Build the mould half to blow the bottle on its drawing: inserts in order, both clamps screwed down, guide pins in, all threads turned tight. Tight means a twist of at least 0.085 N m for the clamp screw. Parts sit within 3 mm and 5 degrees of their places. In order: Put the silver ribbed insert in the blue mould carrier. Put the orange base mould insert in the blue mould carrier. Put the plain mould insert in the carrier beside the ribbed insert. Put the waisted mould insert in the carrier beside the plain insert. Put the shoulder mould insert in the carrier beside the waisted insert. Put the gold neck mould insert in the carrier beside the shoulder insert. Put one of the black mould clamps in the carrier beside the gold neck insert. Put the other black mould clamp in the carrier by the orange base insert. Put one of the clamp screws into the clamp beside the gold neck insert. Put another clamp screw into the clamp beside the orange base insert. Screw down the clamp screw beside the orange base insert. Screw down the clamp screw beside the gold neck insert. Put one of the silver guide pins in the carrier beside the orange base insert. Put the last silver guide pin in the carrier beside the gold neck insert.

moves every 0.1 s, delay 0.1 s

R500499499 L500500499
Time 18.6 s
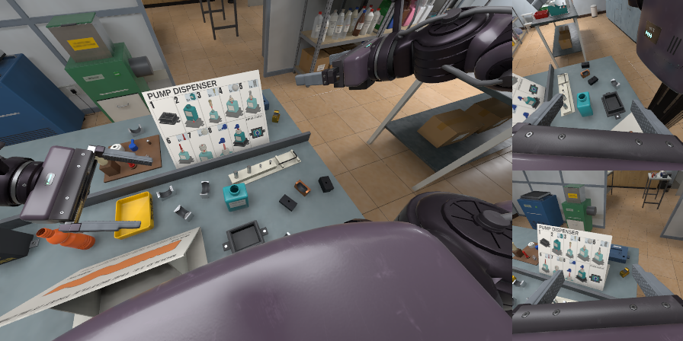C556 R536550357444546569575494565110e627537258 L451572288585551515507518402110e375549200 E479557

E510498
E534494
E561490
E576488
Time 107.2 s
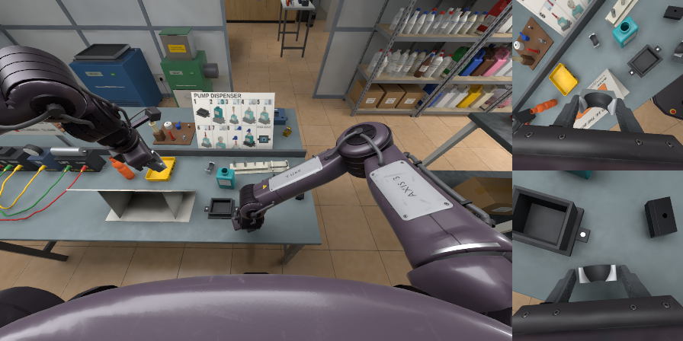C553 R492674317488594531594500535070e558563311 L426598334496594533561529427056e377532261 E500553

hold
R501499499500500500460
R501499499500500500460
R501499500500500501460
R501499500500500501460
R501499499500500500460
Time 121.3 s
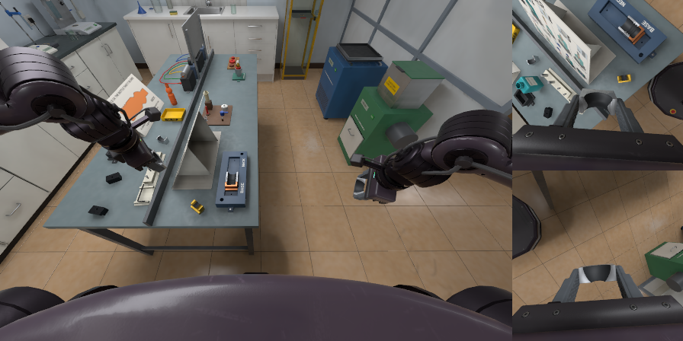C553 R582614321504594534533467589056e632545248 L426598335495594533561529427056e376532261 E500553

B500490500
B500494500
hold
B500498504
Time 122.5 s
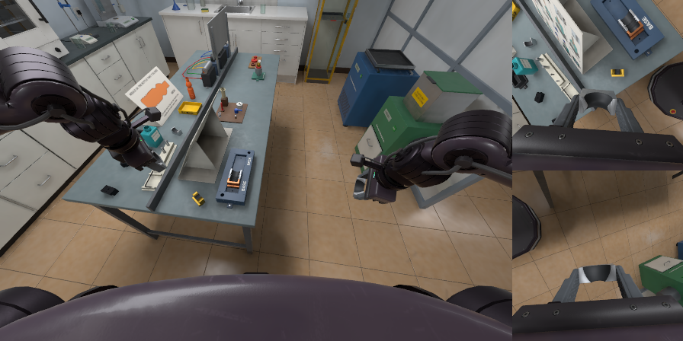C553 R582614321504594534533467589056e633545248 L426599335496594533561529427056e377532261 E500553

B502464558
B502460563
B503458567
B503456571
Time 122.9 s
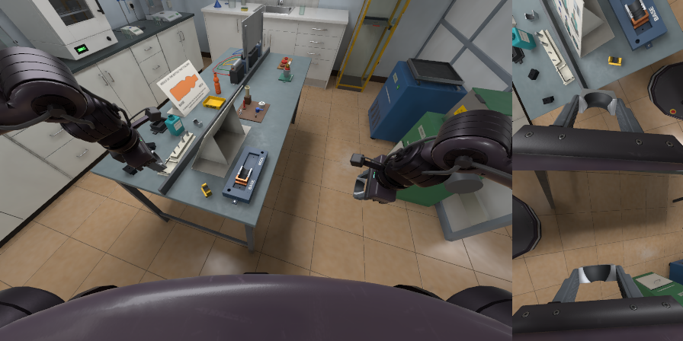C553 R582614321504594534532467589056e633545249 L426599335496594533561529427056e377532261 E500553

B503454573
B503452576
B504450579
B504450580
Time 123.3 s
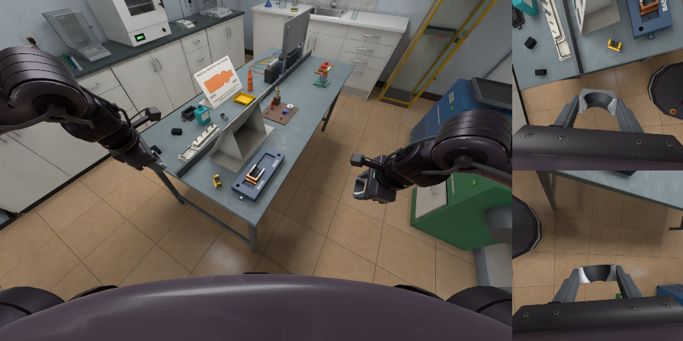C553 R582614321504594534533467589056e633545249 L426599335496594533561529427056e377532262 E500553

B504449581
B504449582
B504448582
B504449581
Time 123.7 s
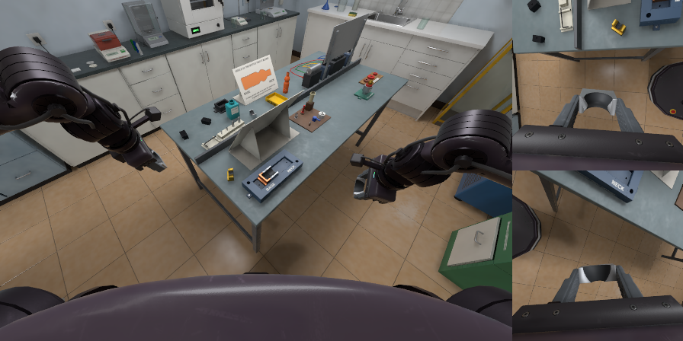C553 R582614321504594534533467589056e632545249 L426599335496594533561529427056e377532261 E500553

B504450580
B503451578
B503452576
B503454574
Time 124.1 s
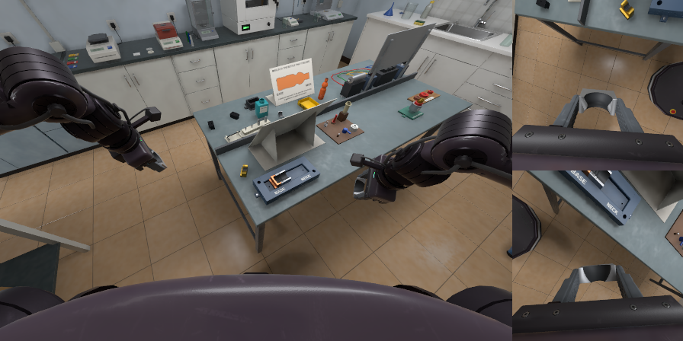C553 R582614321504594534533467589056e632545249 L426599335496594533561529427056e376532261 E500553

B503456571
B503458567
B503460563
B502464558
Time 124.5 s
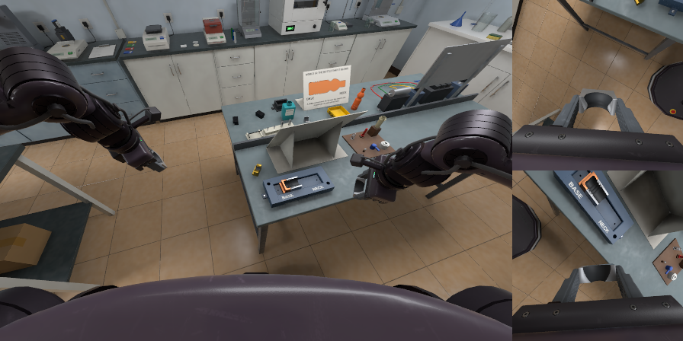C553 R582614321504594534533467589056e632545248 L426599335496594533561529427056e376532261 E500553

B501467553
B501470548
B501473543
B501477537
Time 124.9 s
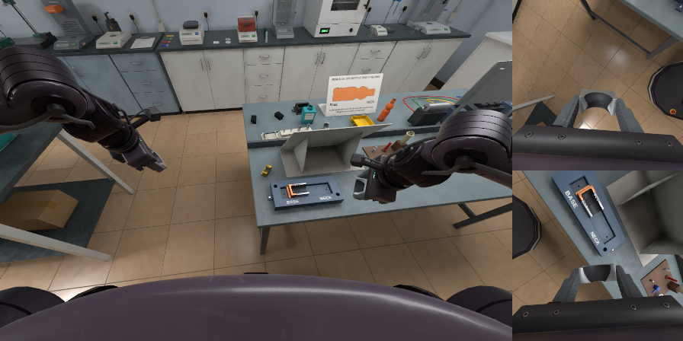C553 R582614321504594534533467589056e632545248 L426598335495594533561529427056e376532261 E500553

B501481530
B500485524
B500489518
B500493511
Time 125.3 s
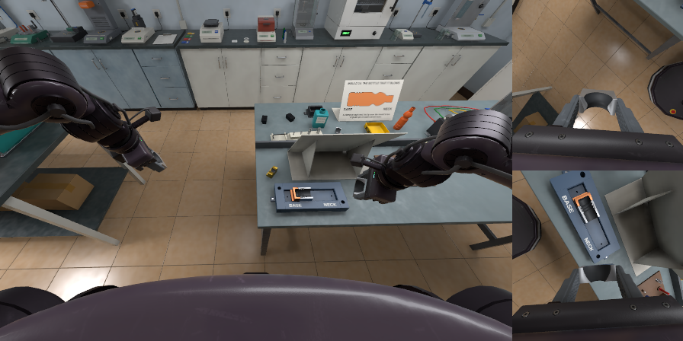C553 R582614321504594534533467589056e632545248 L426599335495594533561529427056e376532261 E500553

B500497505
B502494501
B505485500
B509474500
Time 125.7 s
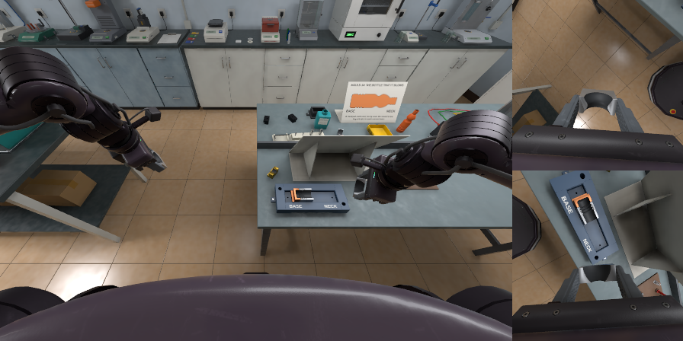C553 R583613321505594534532466588056e635545249 L427599335496594534562529427056e379532262 E500553

B512464500
B515455500
R504501499 B517448500
B518445500
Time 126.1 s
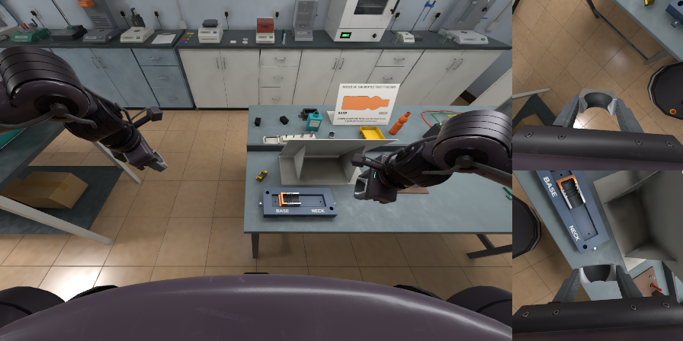C553 R583614321504594534533467589056e633545248 L427599335495594533561529426056e377531262 E500553

B519444500
B519445500
B517449500
B515454500
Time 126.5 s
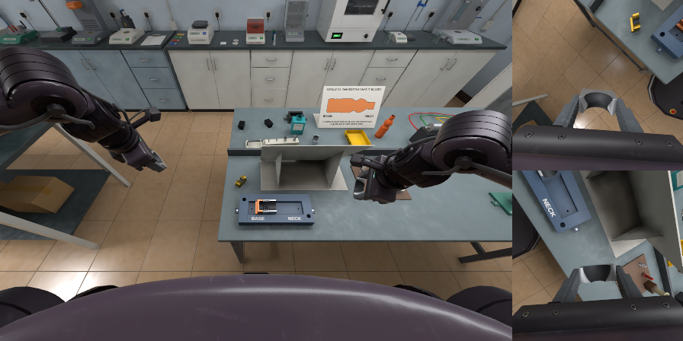C553 R582614321504594534533467589056e632545248 L426599335495594533561529427056e376532261 E500553

B513462500
B510471500
B506482500
hold
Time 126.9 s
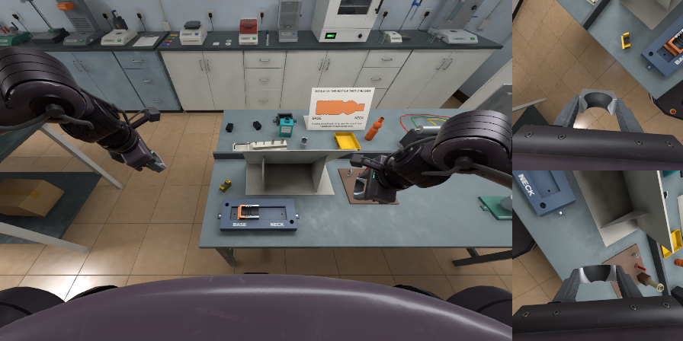C553 R581614320504594534533467589056e630545248 L425598334495594533561529427056e374532260 E500553

hold
hold
hold
hold
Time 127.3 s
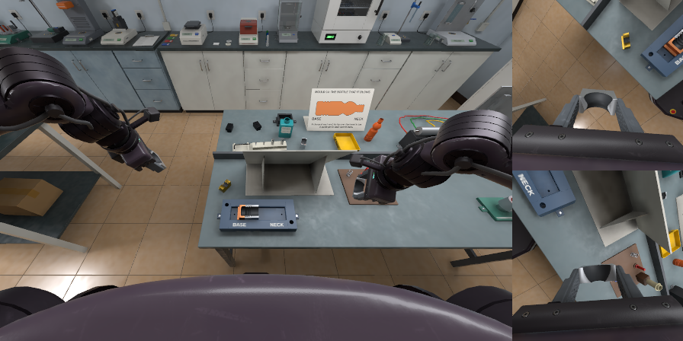C553 R582613321505594534532467589056e634545248 L426599335496594533562529427056e378532261 E500553

hold
hold
hold
hold
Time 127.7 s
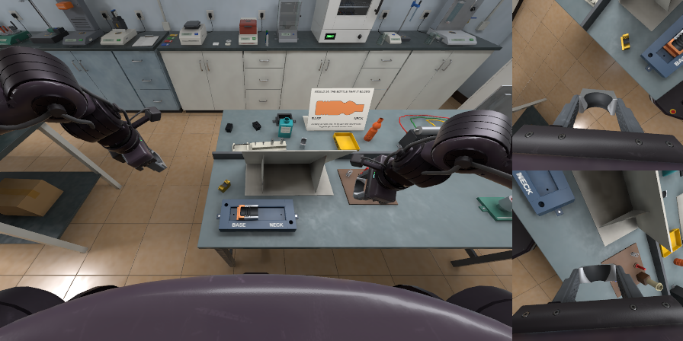C553 R582614321504594534533467589056e632545248 L426599335495594533561529426056e376532261 E500553

L504501497500501500500
L512504497499503501500
L525509496497505502500
L536513495495508502500
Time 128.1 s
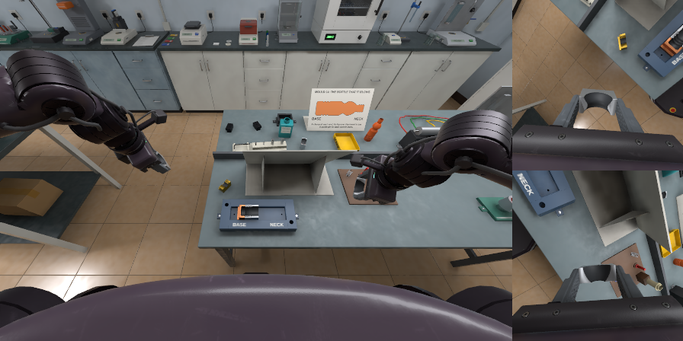C553 R582614321505594534532467589056e633545248 L432601334496595531558528423056e380529266 E500553

L545519493494510502500
L551523491494511502500e531486542
L552526490494512502500e537490544
L550528491494512501500e540497542
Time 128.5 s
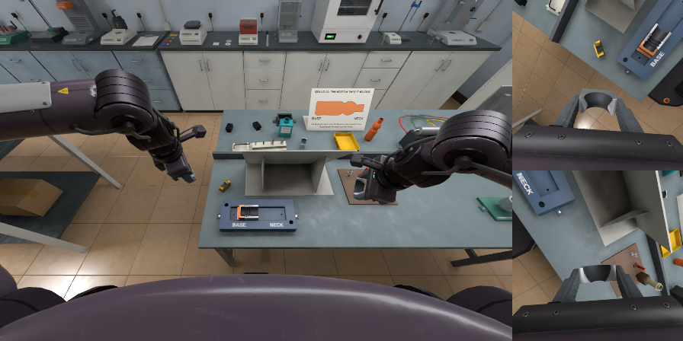C553 R582614321504594534533467589056e632545248 L453611331496597523543522412056e393524284 E500553

L548529491494511501500
L546530491494511501500
L545531492495511500500
L544533493495510500500
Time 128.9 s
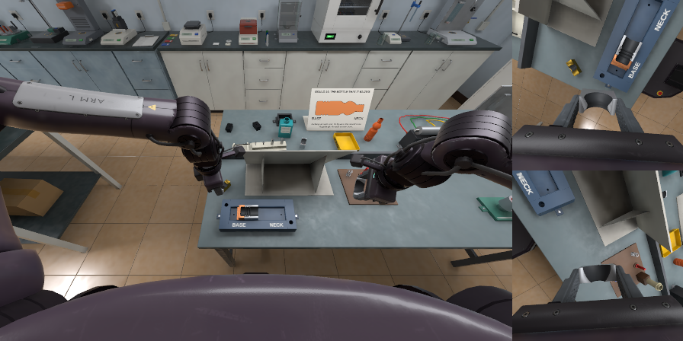C553 R582614320504594534533467589056e632545248 L475626327498599514526514405056e411527301 E500553

L542534493495510500500
L543536492495511499500
L542537492495510499500e546522516
L540537493495510500500e547523512
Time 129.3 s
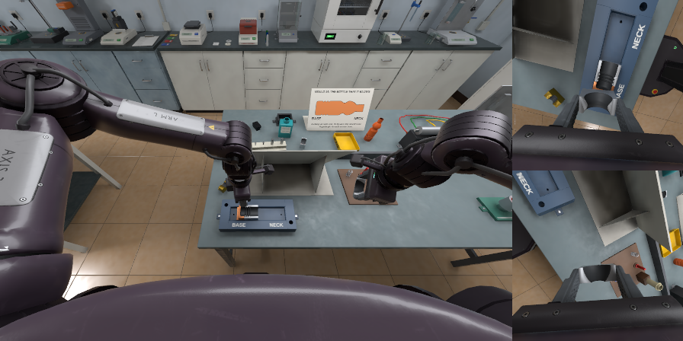C553 R582614320504594534533467589056e632545248 L495642324499600505511505401056e431536310 E500553

L535533494496509499500
L528527494497507499500
L516517496
L508508498500502499500
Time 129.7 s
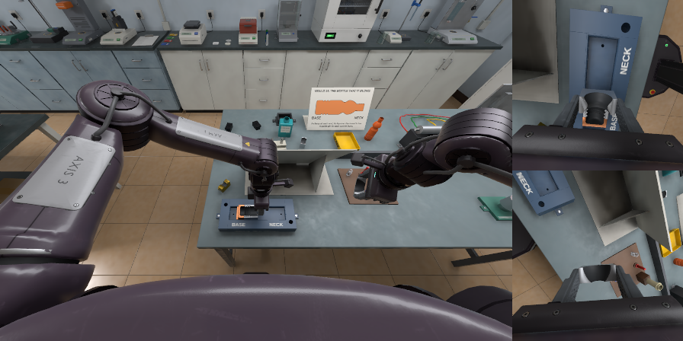C553 R581613320504594534533467589056e631545248 L507654322499600500501500400056e445545312 E500553

L503502498
hold
L499499499
hold
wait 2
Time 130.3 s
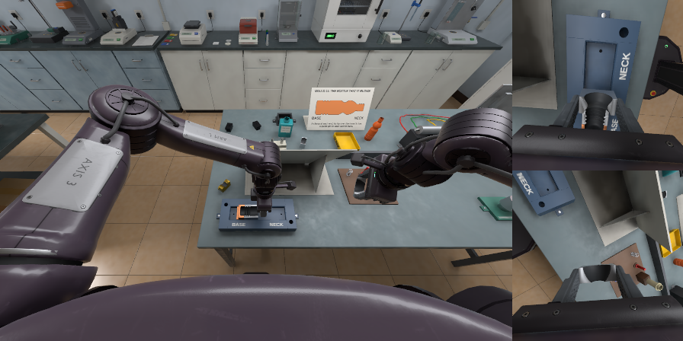C553 R581613320504594534533467589056e632545248 L508655322500600500500500400056e446545312 E500553

L498499499
L497499499
L497499499
hold
hold
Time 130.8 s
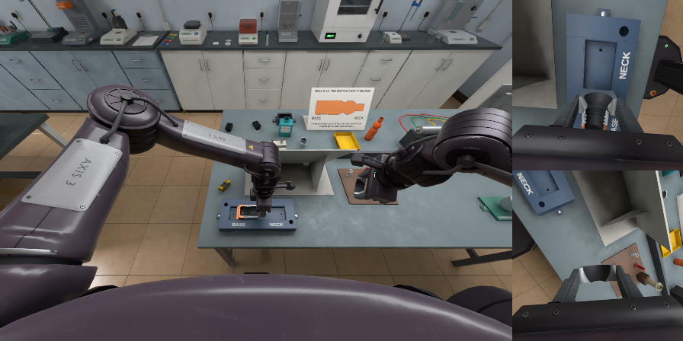C553 R582613320504594534533467589056e632545248 L508655322500600500500500400056e446545312 E500553

L500504500
L500511500499500500500
L500516499
R499499499 L500519499
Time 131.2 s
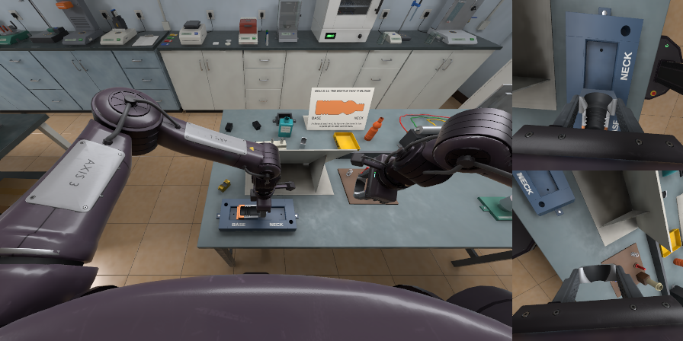C553 R582613320504594534533467589056e632545248 L508658323500600499500499400056e447549313 E500553

L499517499
L498514499
L497508499
L496504499
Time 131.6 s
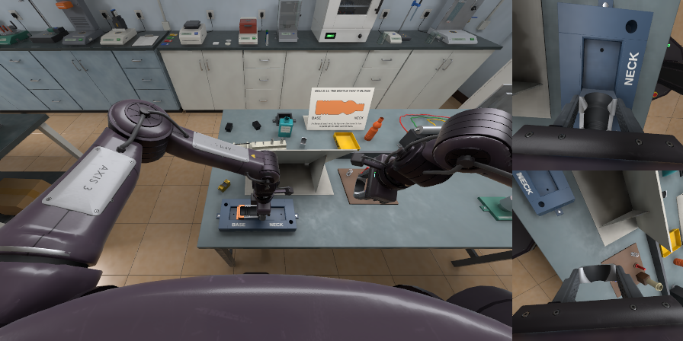C553 R582613320504594534533467589056e632545248 L508666323500600499500499400056e448553312 E500553

hold
L498500499
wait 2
L498500499500500500514
hold
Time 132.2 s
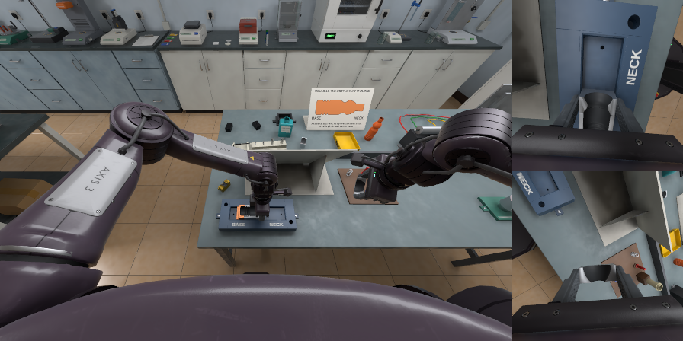C553 R582613320504594534533467589056e632545248 L507667323500600499500499400056e448553312 E500553

hold
hold
hold
hold
R497500499 L500497499
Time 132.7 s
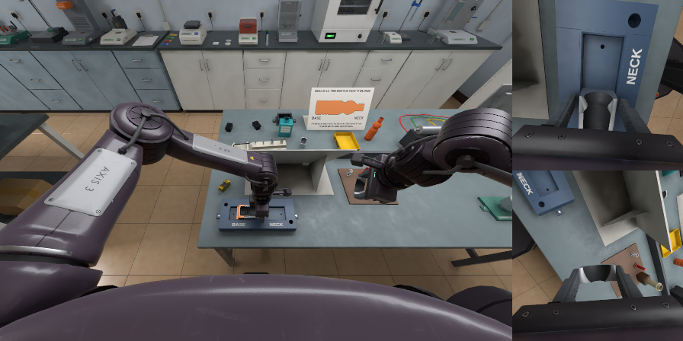C553 R582613320504594534533467589056e632545248 L507667323500600499500499400070e448553312 E500553

R492501499499499501500 L500495499
R484504499498497502500 L498490499
R474508499496496503500 L496485499
R463513500495494504500e490479533 L490481500501499500500
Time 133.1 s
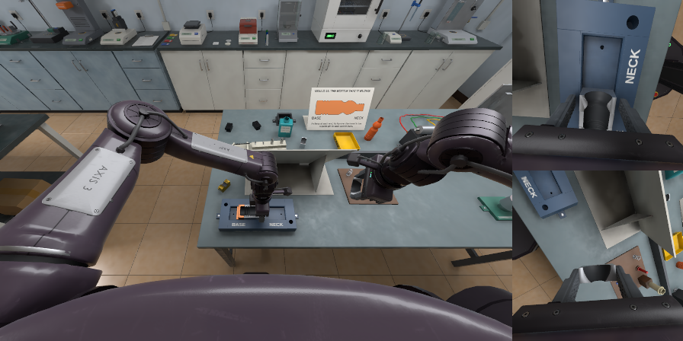C553 R576615321501595531531470590056e630541254 L507664323500600500500500400070e446550313 E500553

R454518501494493505500 L482478501503497500500
R450521500494492506500 L471476502504496500500
R451524500494492507500 L460475503505495501500
R452525500494492507500 L453474504506494501500
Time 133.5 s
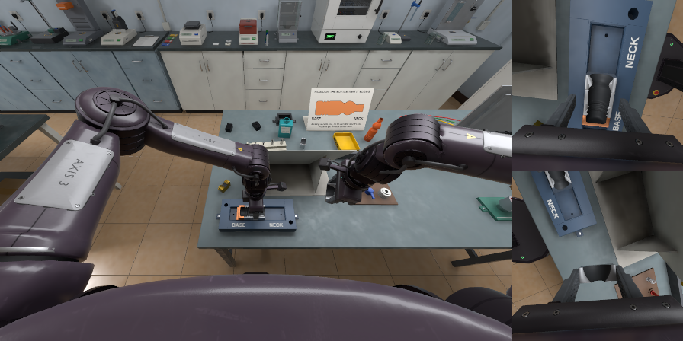C553 R557625321491597521522481596056e622536273 L497655324500600504504504400070e434543311 E500553

R454526500495492507500e476502538 L450476504507493500500
R456527500495493507500 L448478504507493500500
R458528500496493507500 L447481504507493501500
R458530500496493507500 L447484504507493500500e451495473
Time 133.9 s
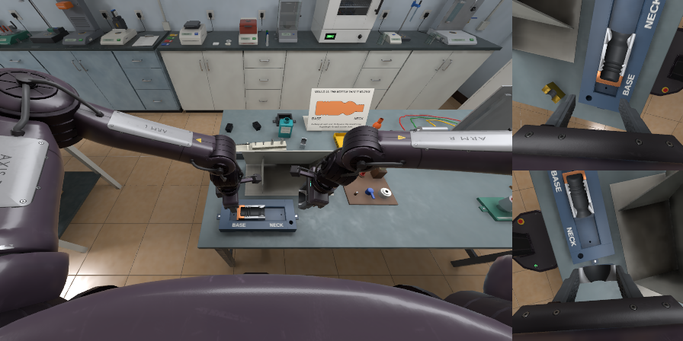C553 R537638322479597511513492599056e612539289 L475645326498599515515515402070e413535303 E500553

R459532500496493507500 L446487504507493500500e449503468
R462530501497494506500 L447490505507493500500e451511464
R469526501498495505500 L447493505507493500500e452515458
R478519500498496504500 L451495503507493499500e459515456
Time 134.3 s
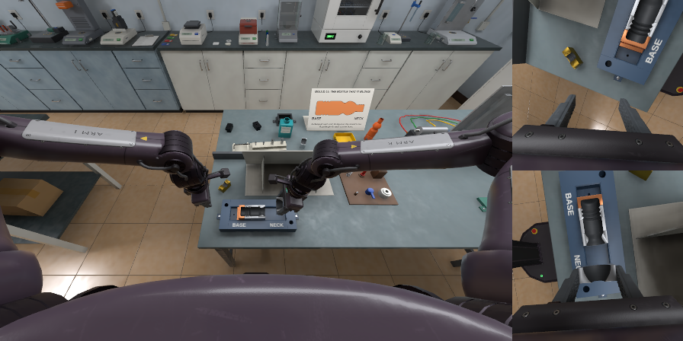C553 R520652322470595503503498600056e601548299 L452639328497597526525526407070e390538286 E500553

R488511499499498503500 L459497502506494499500e468516459
R495504499 L470499502504496500500e480514471
L483499501503498501500e491506485
L493499501
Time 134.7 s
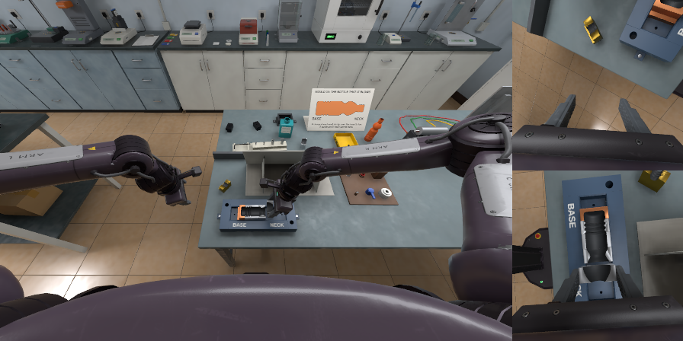C553 R515656322467594500500500600056e599550302 L435639330496594533533532411070e380543272 E500553

R502500500 L499499500500499500500
hold
hold
hold
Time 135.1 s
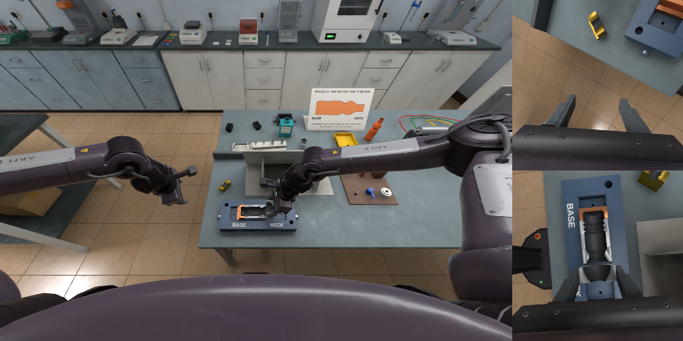C553 R515656322467594500500500600056e598550301 L434638330495594533533533412070e379543271 E500553

hold
hold
R502499499 L502499499
L503499499
hold
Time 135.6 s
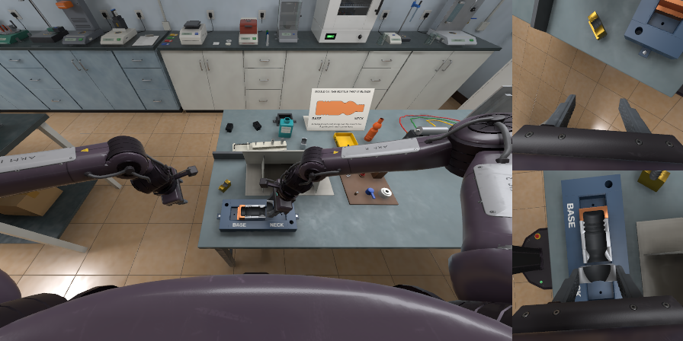C553 R515656322467594500501500600056e599550301 L434638330495594533534533412070e379543271 E500553

hold
hold
R501504499
R501510499500499500500
R501515499
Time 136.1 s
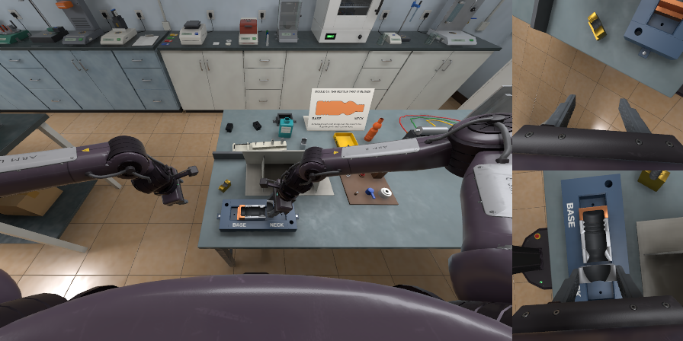C553 R516658322467594500500500600056e598551302 L434638330495594533533533412070e379543272 E500553

R501517500500500501500
R501516499
R500513499
R498508499
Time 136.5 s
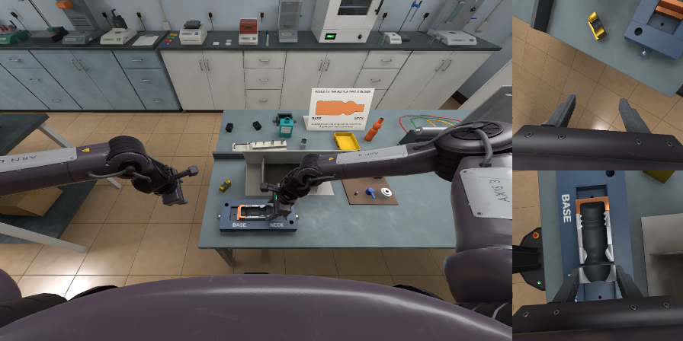C553 R516665322466594500500500600056e596556302 L434638330495594533533533412070e379543271 E500553

R498503499
R498501499
R499501499
hold
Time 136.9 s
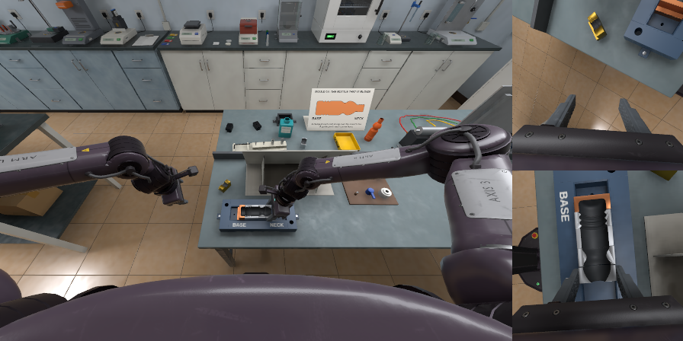C553 R514667322466594500500500600056e595557303 L434638330495594533533533412070e379543271 E500553

hold
R501500499500500500514
hold
hold
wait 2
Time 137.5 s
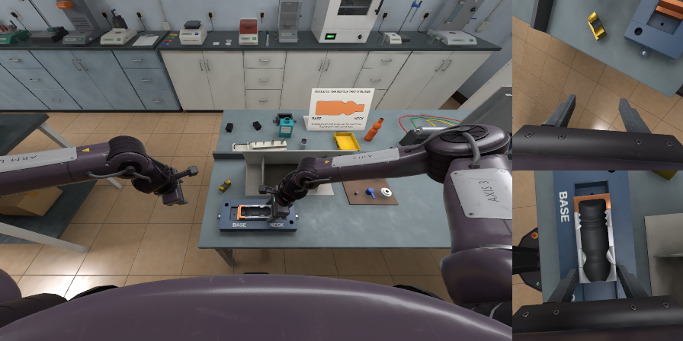C553 R515667322466594500500500600070e595557303 L434638330495594533533533412070e379543272 E500553

hold
R500497499 L501499499500499500500
R500495499 L502500501500497499500
R502490499 L505501503500492498500
R504484499500500499500 L508501506500485496500
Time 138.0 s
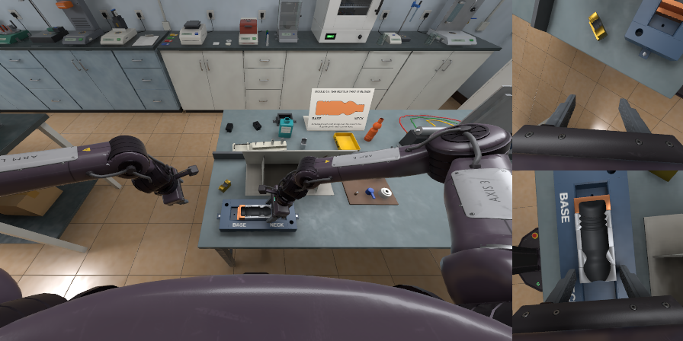C553 R515666322466594500500500600070e596556302 L435638331495594533537532413070e381543274 E500553

R512478501501502498500 L511502509499480494500
R522474502503505496500e515479492 L513503511499476493500
R534472504505507494500 L515504511499473493500
R546471505506509492500 L515504512499472494500
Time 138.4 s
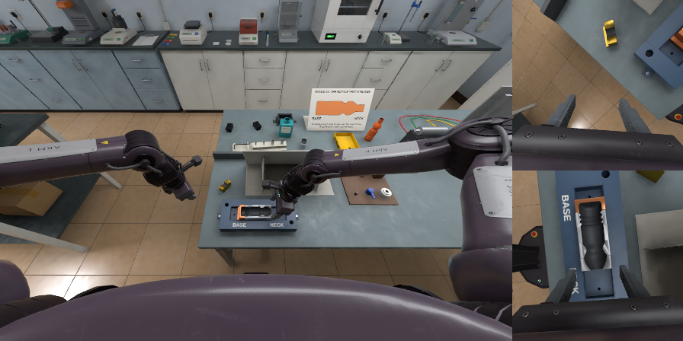C553 R522656323471595505505497600070e603548298 L440640335493595529566526430070e387544283 E500553

R553473506507511490500 L514505512500472494500
R555476507507511490500e527490473 L515506512500472494500
R555479506508511490500e526497471 L514508512500472494500
R556482507509512490500 L514508513500472494500e521506520
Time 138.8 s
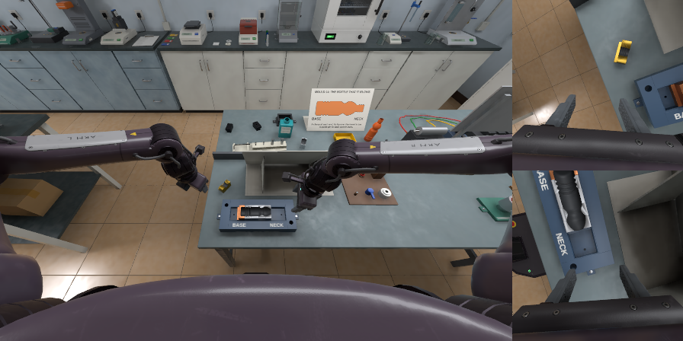C553 R545644327486597519520484597070e616542285 L446643341491596525592518465070e394547292 E500553

R551487507508511492500 L514508512500472494500
R544491505507509493500e517507475 L514509512500471495500
R533495503506507494500e513511479 L513511512500471496500
R520497501504504496500 L514511513501472496500
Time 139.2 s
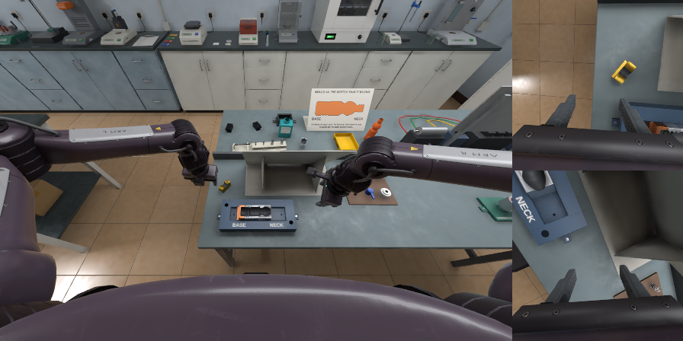C553 R566639330501595531532470590070e624544272 L452648347489597520599510509070e403551300 E500553

R510498501502502498500 L514511513501472496500
L512513512501471496500
L512514512501471497500
L513514512501472497500
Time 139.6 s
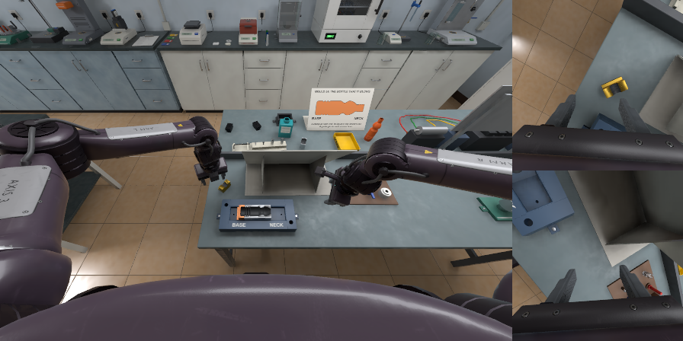C553 R570639330504594534533467588070e625544271 L458653353486598515586504551070e414557305 E500553

L512512510502475497500
L510510508502479498500
L507507506501485499500
L504504503501491499500
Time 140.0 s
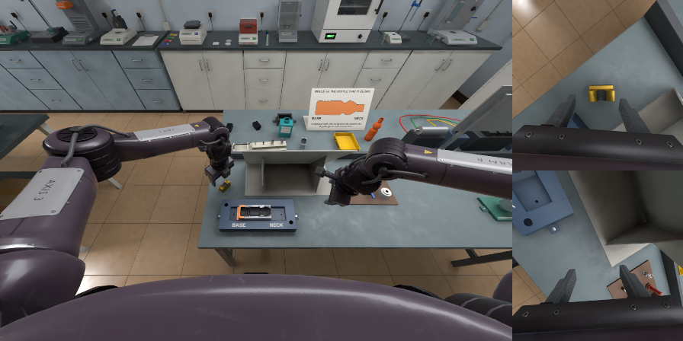C553 R570639330504594534533467588070e625544270 L463659358485598511562501578070e422562307 E500553

L501502501501496500500
L499500500500499500500
hold
L499499499
